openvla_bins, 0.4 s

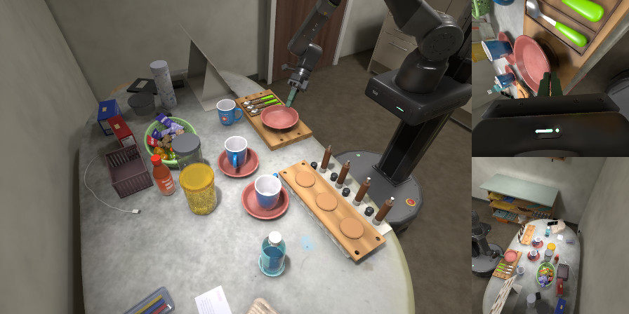R 227 -224 1117, -36 91 18, 46 1 89, 3. Base. Camera 748, -5 -68 -73

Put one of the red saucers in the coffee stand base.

128 139 138 128 129 129 33 128 128 128
